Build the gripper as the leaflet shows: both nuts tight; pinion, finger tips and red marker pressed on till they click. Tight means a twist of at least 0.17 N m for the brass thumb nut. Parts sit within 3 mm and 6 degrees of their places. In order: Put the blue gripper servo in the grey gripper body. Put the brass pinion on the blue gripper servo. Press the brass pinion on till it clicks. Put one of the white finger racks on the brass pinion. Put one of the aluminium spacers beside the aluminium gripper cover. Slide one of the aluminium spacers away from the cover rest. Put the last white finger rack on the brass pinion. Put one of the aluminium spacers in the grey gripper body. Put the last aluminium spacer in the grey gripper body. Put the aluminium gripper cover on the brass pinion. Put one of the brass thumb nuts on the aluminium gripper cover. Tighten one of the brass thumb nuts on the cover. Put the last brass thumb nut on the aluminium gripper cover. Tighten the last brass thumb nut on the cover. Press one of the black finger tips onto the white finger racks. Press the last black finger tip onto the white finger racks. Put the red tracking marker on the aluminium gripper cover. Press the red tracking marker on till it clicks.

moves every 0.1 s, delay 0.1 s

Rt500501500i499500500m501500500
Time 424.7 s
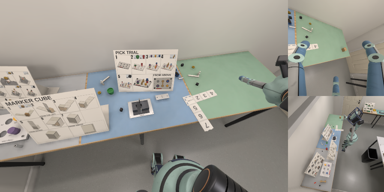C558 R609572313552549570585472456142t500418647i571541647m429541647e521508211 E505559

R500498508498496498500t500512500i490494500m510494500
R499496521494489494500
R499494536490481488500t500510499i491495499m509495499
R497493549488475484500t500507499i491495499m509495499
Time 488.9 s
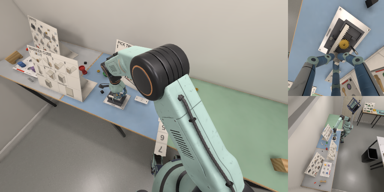C558 R457655350498600498537502593010t500487646i511506646m489506646e505544297 E505559

hold
Rt500503498i494498497m505498498
Rt500501499i498499499m502499499
Rt500499500i501501500m499501500
Rt500497500i503502500m497502500
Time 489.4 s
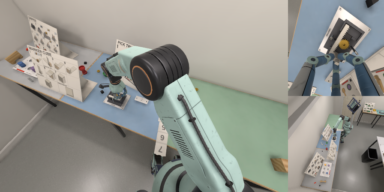C558 R457655350498600499537502593011t500486646i512507646m488507646e505544297 E505559

Rt500495500i504502500m496503500
Rt500494500i505503500m495503500
hold
hold
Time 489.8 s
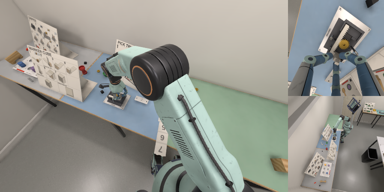C558 R457655350498600499537502593022t500481646i516509646m484510646e505544297 E505559

hold
hold
R500489500t500496500i503502500m496502500
R501476500501500501500t500496501
R506468500503497503500
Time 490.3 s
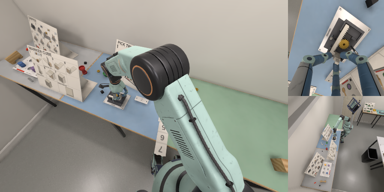C558 R457653350498600499537502593026t500479646i519511647m482511646e506543296 E505559

R514465501506493506500
R525467501512491510500
R534473501517489513500
R538479502520488514500
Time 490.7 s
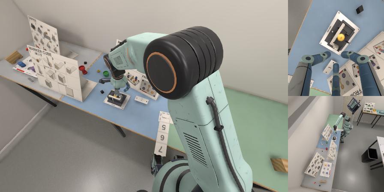C558 R462639351489599508529495596033t500476647i521512647m479512646e515530289 E505559

R536486502520489512500
R528492501516492508500
R519495501511494504500
R514497502509495502500
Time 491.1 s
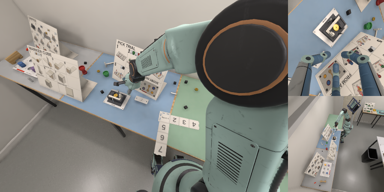C558 R476632352469590532517472595033t500476647i521512647m478512646e530517279 E505559

R513497501508495502500
R513498501507496502500
R511498501506497501500
R506500501
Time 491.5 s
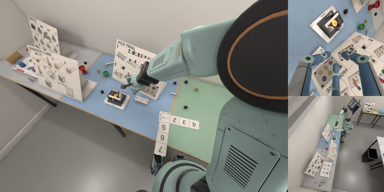C558 R482630353464584540511462592033t500476647i521512647m478512646e534514277 E505559

hold
hold
R500500500
hold
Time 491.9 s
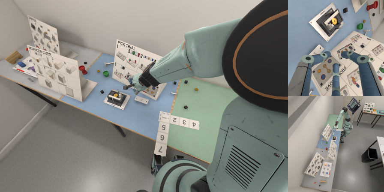C558 R484630353463583542510459591033t500476647i521512647m478512646e535514276 E505559

R506498500502499500500
R517496501504497499500
R530493503506494498500
R541492504508490497500
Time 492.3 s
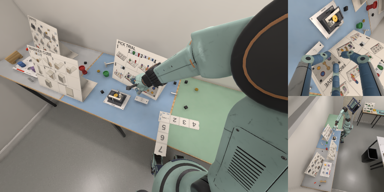C558 R489629353463582544507456589033t500476647i521512647m478512646e537513275 E505559

R547493505511488496500
R554496506513485494500
R558499506515482493500
R559503506517480492500
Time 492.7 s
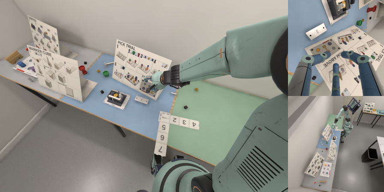C558 R510626356459577549486442580033t500476647i521512647m478512646e545511272 E505559

R560507507517479491500
R559512507516479491500
R558516507514478491500
R555521508508476492500
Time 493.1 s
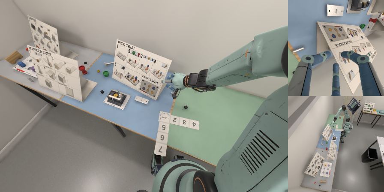C558 R536630358451570553457428555033t500476647i521512647m478512646e555513277 E505559

R552527507501475494500
R550534507497475497500
R544539506495477500500
R534543504497481502500
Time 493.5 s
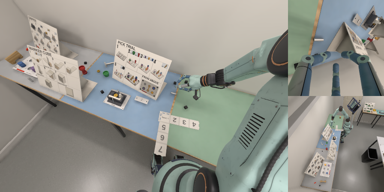C558 R558642361439572533436431533033t500476647i521512647m478512646e570526291 E505559

R523544503500486502500
R511536502501492501500
R503525500501497500500
R500511500501500500500
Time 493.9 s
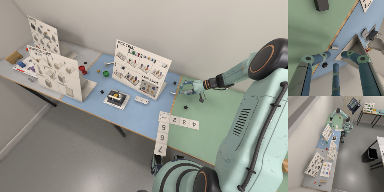C558 R566659361432571520433429522033t500476647i521512647m478512646e582544304 E505559

R500503500
hold
hold
hold
Rt500504501
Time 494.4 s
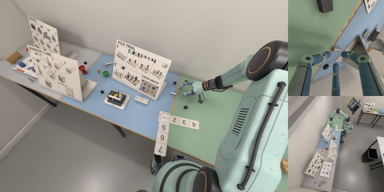C558 R566661361432571521433429521033t500476647i521512647m478512646e583546305 E505559

Rt500509498
Rt500513494
Rt500512494
Rt500512493
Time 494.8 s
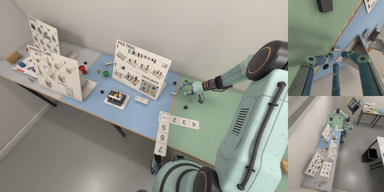C558 R566661361432571521433429521026t500486643i521512647m478512646e583546305 E505559

Rt500511493
Rt500511492
Rt500510492
Rt500510491
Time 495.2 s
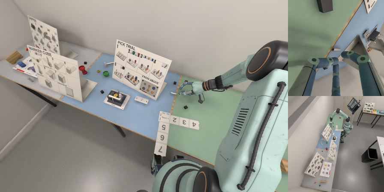C558 R566661361432571521433429521017t500500634i521512647m478512646e583546305 E505559

Rt500508493
Rt500507494
Rt500508491
R499501500t500507493
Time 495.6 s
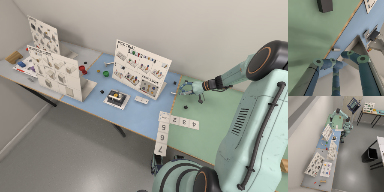C558 R566661361432571521433429521024t500511625i521512647m478512646e583546305 E505559

R496506501t500507493
R492512502t500507493
R490515503t500506493
R489516503t500506492
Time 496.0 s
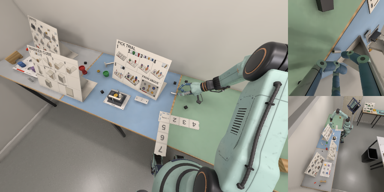C558 R564664362432571521433429521030t500521616i521512647m478512646e582548306 E505559

R491514503t500505493
R493512502t500504494
R493510502t500503495
R494509502
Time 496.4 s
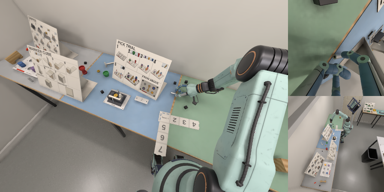C558 R560670363432571521433429521034t500527607i521512647m478512646e581552309 E505559

R497506501t500501497
Rt500501497
hold
hold
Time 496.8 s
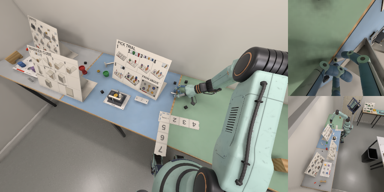C558 R559672364432571521433429521035t500528603i521512647m478512646e581554310 E505559

Ri497498501m503498501
hold
hold
Ri497498501m503498501
Rt500500499i497498500m503498500
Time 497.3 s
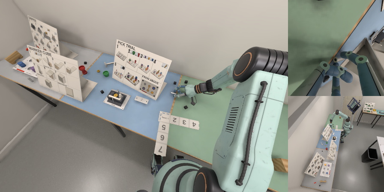C558 R559672364432571521433429521032t500529602i519511648m481511647e581554310 E505559

Rt500499500i496498500m503498500
Ri496498499m504498499
Rt500500501i496498499m504498500
Ri495497499m504498500
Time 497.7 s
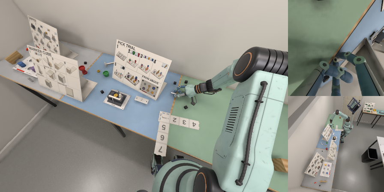C558 R559672364432571521433429521026t500528602i515509648m484509648e581554310 E505559

Rm504498499
Rt500500499i496497499m505498499
Ri494497498m506498498
R500498500m507498498
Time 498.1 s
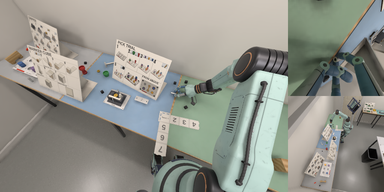C558 R559672364432571521433429521023t500528603i513507648m486508648e581554310 E505559

R500487500i492497497m508498497
R498476499500501499500t500500501
R491470493499501493500i495500497m506498497
R482469487496500488500i501501500m499499500
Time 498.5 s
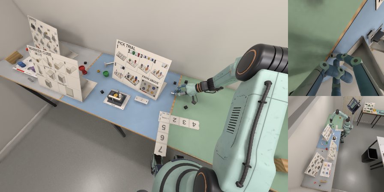C558 R559666363433571522432430522015t500528602i507504646m492506646e579549308 E505559

R476474484495500484500t500500499i503501501m498500501
R474481483494499482500t500500498i503501501m497500501
R474486482493499482500
R474489482493500482500
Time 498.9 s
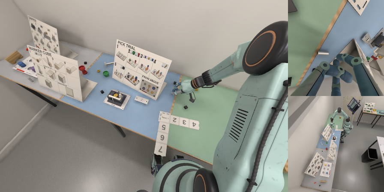C558 R550656357450585517419447526016t500528602i509505646m491505646e566532299 E505559

R473490483494500482500t500499500
R473491483494500482500
R473493483494500482500t500499500
R473494483493500482500t500499499
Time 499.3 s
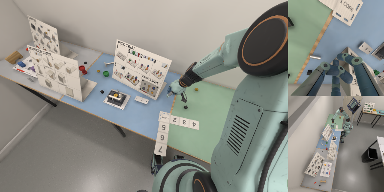C558 R539652349475596509408473530017t500528601i510506646m490505647e553523291 E505559

R474495483493500482500t500500498
R474497483494500482500t500500498
R474498483494500482500
R473498483494500482500
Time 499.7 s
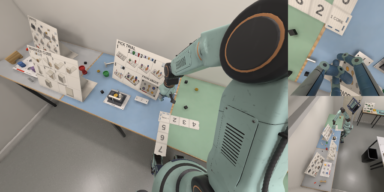C558 R529650341501600500405501530017t500527599i510506646m490505647e541520288 E505559

R474499484495501482500t500501501
R474501484495501482500t500500501
R473502483494500482500t500499499
R472504482493500482500t500499499
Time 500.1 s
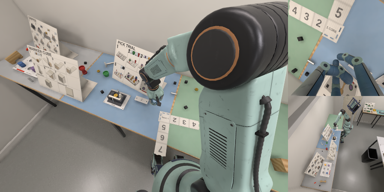C558 R518649334527596492409528530018t500528600i510506646m490505647e529524289 E505559

R473506483494500482500
R473508483494500482500t500500499
R473511483494500482500
R474515484494500483500
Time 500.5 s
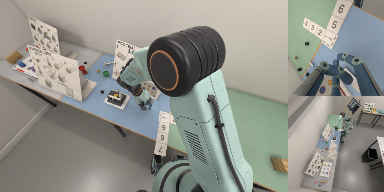C558 R507651326552584484420554526017t500527598i510506646m490505647e512534293 E505559

R481519488496500488500t500500501
R489520492498500493500
R495513496499500496500t500501502
R499505499t500501501
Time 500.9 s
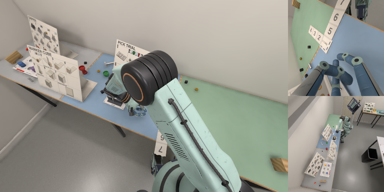C558 R499658321567572479432570522017t500527598i510506646m490505647e499548296 E505559

Rt500500498
Rt500499499
Ri503502500m497502500
Rt500499499
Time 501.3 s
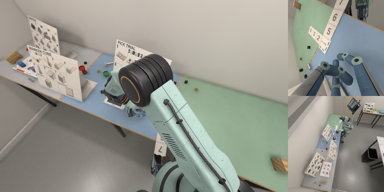C558 R498659321568571479433571522017t500527598i510506646m490506647e498550296 E505559

Ri503502500
Rt500501500i503502500m497502500
Rt500501501i503502500m497502500
Rt500501502i503502500
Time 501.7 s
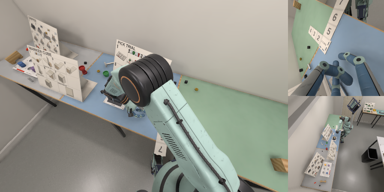C558 R498659321568571479433571522023t500527597i514508646m486508647e498550296 E505559

Rt500501502i503502500m497502500
Rt500501502i504502500m497502499
Rt500501502i504502500m497502499
Rt500500503i505502501m496502501
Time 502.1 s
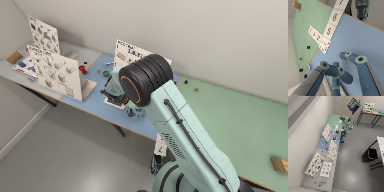C558 R498659321568571479433571522029t500528600i517510646m483510646e498550296 E505559

Rt500500502m496502501
hold
Ri501501500
R501499500500500501500
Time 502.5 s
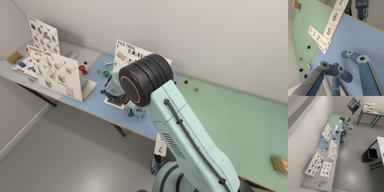C558 R498659321568571479433571522035t500528602i521512647m479512647e498550296 E505559

R509496502501500506500
R520492505503500511500
R531488508505500516500
R537486510506500520500
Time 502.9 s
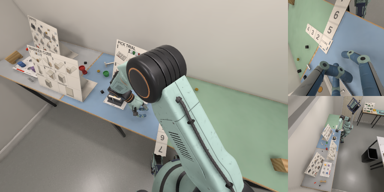C558 R504657322559578482425562524036t500528602i522512647m479512647e504544295 E505559

R539486511506500522500
R540488512506500522500
R540490514506500523500
R539492515506499523500
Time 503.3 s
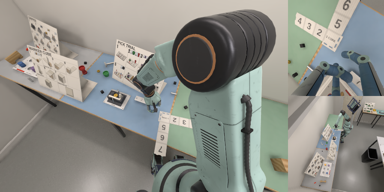C558 R520653327531595489410532528036t500528602i522512647m479512647e525526290 E505559

R539495517507499522500
R538498519507500522500
R537501520506500522500
R537503522507499522500
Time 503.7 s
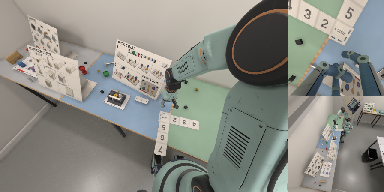C558 R536651335498600499404498529036t500528602i522512647m479512647e543519286 E505559

R536507525507499523500
R535510527507499523500
R534512529508499523500
R534514530508499523500
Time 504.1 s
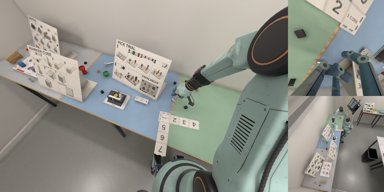C558 R550654346465593508411464527036t500528602i522512647m479512647e559523291 E505559

R532516529508500522500
R530516528507500521500
R523514522506500517500
R517511516504500512500
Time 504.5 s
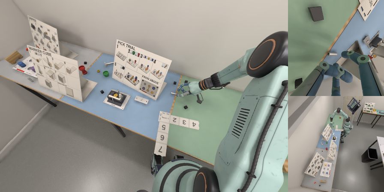C558 R563660358438577516426436521036t500528602i522512647m479512647e577540302 E505559

R508506508503500507500
hold
R499500500
hold
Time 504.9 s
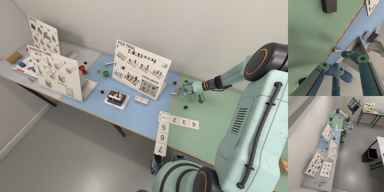C558 R566662362431570519432429519036t500528602i522512647m479512647e583548306 E505559

R500500500
hold
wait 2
R495506502
R491512503
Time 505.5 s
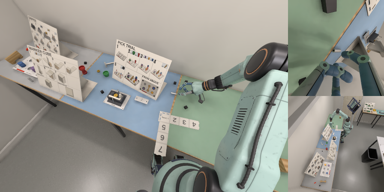C558 R566662362432570519432429519036t500528602i522512647m479512647e583548306 E505559

R489515504500500499500
R489514504
R490513503
R493512502
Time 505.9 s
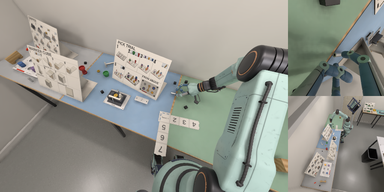C558 R562668363432571519432430519036t500528602i522512647m479512647e582552309 E505559

R494511501
R495509501
R497505501
hold
